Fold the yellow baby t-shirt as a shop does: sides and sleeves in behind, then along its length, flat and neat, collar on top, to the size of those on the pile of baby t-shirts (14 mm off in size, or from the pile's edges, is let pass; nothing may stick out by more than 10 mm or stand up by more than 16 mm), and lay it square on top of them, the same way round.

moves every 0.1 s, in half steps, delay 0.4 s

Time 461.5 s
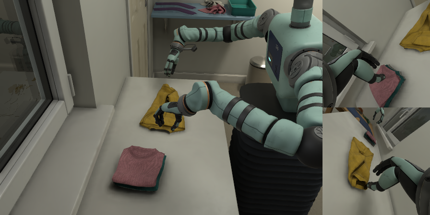C535 R512659548487598483446479418032t512517604i518562605m503562605e590631612 L505641426488599507586514451028t512481604i517440605m503440605e585604362

R502498500500500500500
hold
R502498502 L502498502
R503500504498500502500 L506498509
R503504506495498505500 L507498517
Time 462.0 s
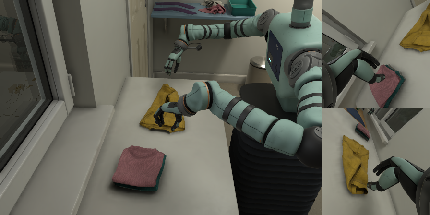C535 R513657545488598486436481425032t512517604i518562605m503562605e590629613 L505641426488599507586514451028t512481604i517440605m503440605e585604362

R503506508493498505500 L508500525
R504506510493498505500 L509500531500500498500
R504508510491496508500 L510500535
R502510510489496508500i500499500m500499500 L511502537
R502510512489496508500 L511502541
R502510514490498510500 L514504544498500498500t500501500i500499500
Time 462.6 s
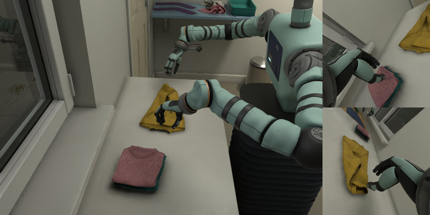C535 R513658546485597482438476426032t512517604i518562605m503562605e593632613 L506642430488599507586514451028t512481604i517440605m503440605e582606363

R504512511490496510500 L514504546
R502514510489496508500t500501500e517520495 L513504549
R502514510487496508500e517522493 L513506551
R502512510488496510500 L514506554500502498500
R501512508488496510500 L514506554
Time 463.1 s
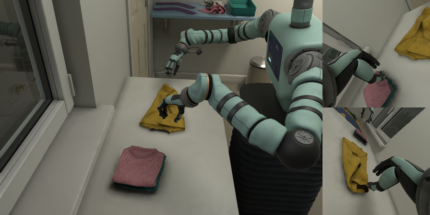C535 R513661549478593472443464426031t512517604i518561605m503561605e599637612 L509643441489599505587512451029t512481604i517440605m503440605e575611367

R501512508487496508500 L514508554500500498500t500501500m500499500
R501512506487496508500 L514508554
R501512504489498508500 L514508556500500498500
R500512502489498508500 L514508554
R502512502489496508500 L513508552
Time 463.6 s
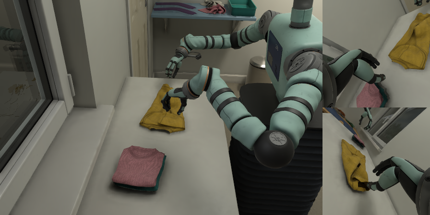C535 R513665551472587460449451429031t512518604i518561605m503561605e604644609 L512646455490599505586511451029t512481604i517440605m503440605e565618375

R502510500489496508500 L513508551500500498500
R500508498491498508500 L513508549i500499500
R500506500493498505500 L512508547
R500506500493498505500 L510508545
R500506498493498505500 L509508541500500498500e483520542
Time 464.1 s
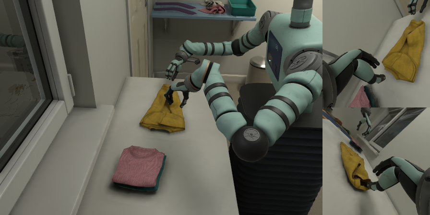C535 R512669552467580450456440434030t512518604i518561605m503561605e607652604 L515649470492600504587509451030t512482604i517440605m503439605e555624387

R500504498492498503500 L511506537m500499500
R500504498494498503500 L510506533
R499502496496498503500 L507506527500500500500
R501502496496498503500 L506504523
R502500498 L505502519
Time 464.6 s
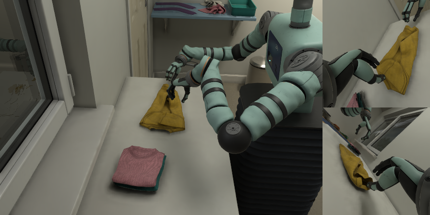C535 R512672552464573442461432438030t512518604i518561605m503561605e607656599 L518652484494600504587508451031t512482604i518439605m503439605e550628399

R502498498498500502500 L504500511
hold
hold
hold
L502496498
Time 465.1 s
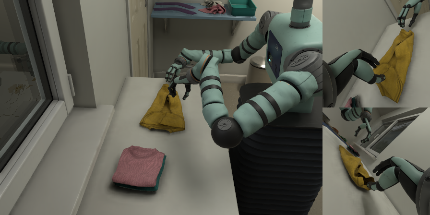C535 R511673551463571440463430440030t512518604i518561605m503561605e606657597 L519654490494600504587507451031t512482604i518439605m503438605e548630405

hold
L501496496
R502496498
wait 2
R502498498
R500498498
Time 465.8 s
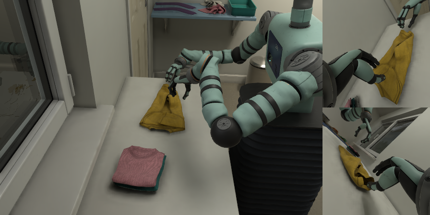C535 R511673551463570440463429440030t512518604i518561605m503561605e606657597 L519654490494600504587507451031t512482604i518439605m503438605e548630404

R495498497
R493498493
R492498491
R490496492
R491496494
R493498493
R494498491
